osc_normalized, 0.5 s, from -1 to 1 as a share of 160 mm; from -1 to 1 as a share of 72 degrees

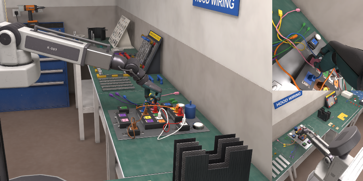R 702 -114 54, -1 -9 -100, 99 13 -3, 0, tips 11 38 122, 18 59 122, 7 33 70, -8 29 64, -17 31 57. Base. Camera 371 -1678 678, 15 93 -33, 99 -15 0

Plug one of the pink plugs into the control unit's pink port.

[-0.005, 0.008, -0.027, 0.000, 0.000, 0.000, 1.00, 0.000, 0.000, 0.000, 0.002, -0.006, -0.004, 0.000, 0.000, 0.000, 0.000, 0.000, 0.000, 0.000, 0.000, 0.000, 0.000, 0.000, 0.000]
